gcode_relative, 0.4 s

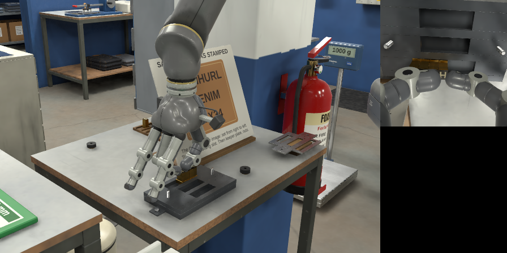R 532 -29 43, 1 -3 -100, 58 81 -2, 5, tips 0 -16 158, 30 108 170, 0 12 161, -30 113 167. Base. Camera 418 760 446, 11 -93 -35, -99 -12 1

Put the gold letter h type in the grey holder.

G91 G1 X0.0 Y0.0 Z0.0 A0.0 B0.0 C0.0 S14.8
M100 (thumb) 0.0 -6.4 -0.3
M100 (middle) 0.0 6.8 0.2
M100 (ring) 0.0 -1.0 1.3
